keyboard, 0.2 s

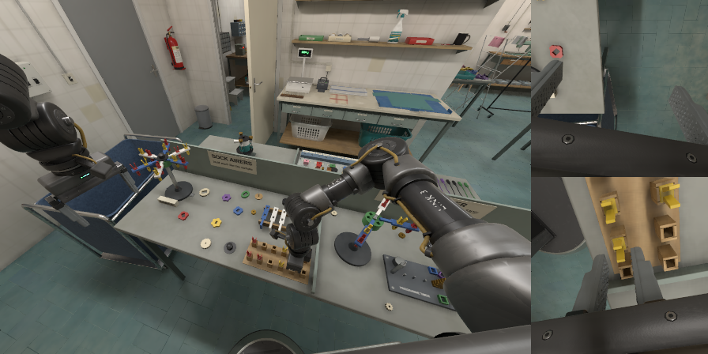R 103 669 253, 0 100 0, 30 0 95, 24. L -391 354 279, 0 100 0, -51 0 -86, 110. Base. Camera 1624, 0 69 73, 100 0 0

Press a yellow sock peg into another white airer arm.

-
